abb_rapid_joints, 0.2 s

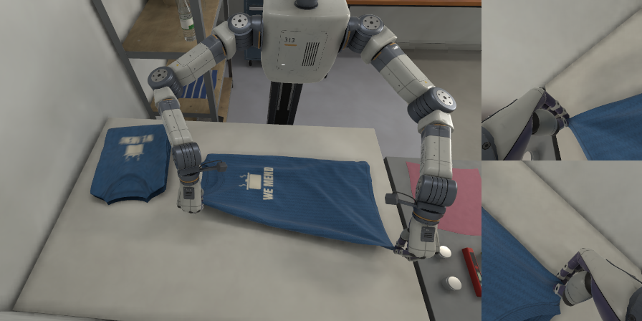R joints 71 50 -73 80 65 -68 30, 645 -329 862, -20 -1 -98, 98 0 -20, 0, tips 15 32 124, 21 47 124, 5 46 125, -12 47 122, -28 49 109. L joints 72 36 -68 60 58 -58 25, 752 300 878, -1 0 -100, -100 0 1, 0, tips 15 -42 125, 22 -52 126, 4 -48 126, -12 -47 122, -28 -49 109. Torso joints 649. Base. Camera 950 -146 1641, -54 -6 -84, -8 100 -2
T_ROB_R: MoveAbsJ [70.7,50.4,-72.7,80.2,65.0,-67.9,29.9], vmax, fine, tool0;
T_ROB_R: g_MoveTo 0.0;
T_ROB_R: Set_thumb [15.3,31.8,123.8];
T_ROB_R: Set_index [21.2,46.7,124.5];
T_ROB_R: Set_middle [4.7,46.4,125.2];
T_ROB_R: Set_ring [-12.5,47.0,121.9];
T_ROB_R: Set_little [-27.8,48.9,109.1];
T_ROB_L: MoveAbsJ [72.1,36.3,-68.2,60.1,57.9,-58.3,24.7], vmax, fine, tool0;
T_ROB_L: g_MoveTo 0.0;
T_ROB_L: Set_thumb [15.0,-42.3,124.9];
T_ROB_L: Set_index [21.8,-52.4,126.2];
T_ROB_L: Set_middle [4.2,-47.8,125.9];
T_ROB_L: Set_ring [-12.4,-46.8,121.9];
T_ROB_L: Set_little [-28.1,-49.3,109.2];
Set_torso [648.8];
Set_base [0.0,0.0,0.0];

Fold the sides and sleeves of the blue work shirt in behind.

T_ROB_R: MoveAbsJ [70.0,48.8,-72.8,77.1,64.6,-66.5,28.7], vmax, fine, tool0;
T_ROB_R: Set_thumb [20.2,70.5,105.0];
T_ROB_R: Set_index [17.9,25.6,113.3];
T_ROB_R: Set_middle [5.1,35.5,118.9];
T_ROB_R: Set_little [-27.6,49.3,109.1];
T_ROB_L: MoveAbsJ [71.6,33.2,-68.0,54.0,57.9,-55.5,22.1], vmax, fine, tool0;
T_ROB_L: Set_thumb [20.6,-82.6,101.2];
T_ROB_L: Set_index [18.5,-28.2,114.1];
T_ROB_L: Set_middle [4.9,-35.5,118.2];
T_ROB_L: Set_little [-28.0,-49.3,109.2];
Set_base [0.0,-0.1,0.0];
